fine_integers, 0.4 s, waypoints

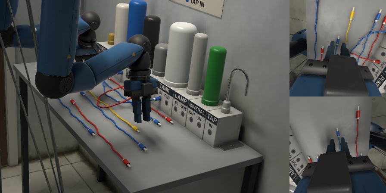R 337 -196 102, 0 -25 -97, -100 -1 0, 21. L 334 255 101, 0 26 -97, 100 1 1, 23. Base. Camera -353 -1219 684, 52 77 -38, 85 -53 9
33651,-19574,10193,20891,-20772,2677,2100,33414,25517,10142,-20708,-20994,-2796,2350,0,0,0

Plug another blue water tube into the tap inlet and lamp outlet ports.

33557,-20615,2903,20721,-21005,2669,2100,34021,24631,2979,-20822,-20837,-2822,2350,4,-2,-2
